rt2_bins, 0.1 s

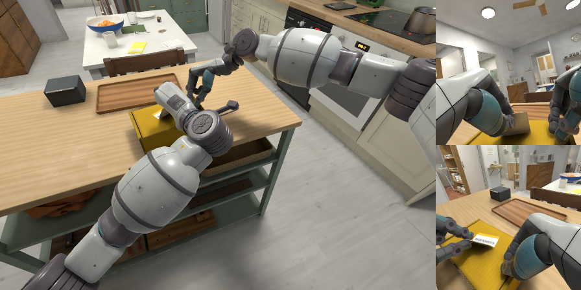R 812 -211 94, -27 50 -82, 89 47 -1, 0, tips 22 46 154, 24 70 155, 8 55 93. L 768 -121 137, 75 -1 -66, -58 -49 -65, 0, tips 21 -47 153, 25 -63 155, 9 -54 81. Base. Camera 217 -33 516, 63 -28 -72, -41 -91 0

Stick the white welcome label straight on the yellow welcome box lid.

0 128 128 128 128 128 128 254 128 128 128 128 128 128 128 128 128 130 129 132 128 128 128 255 129 127 128 128 129 128 128 127 127 128 128 128
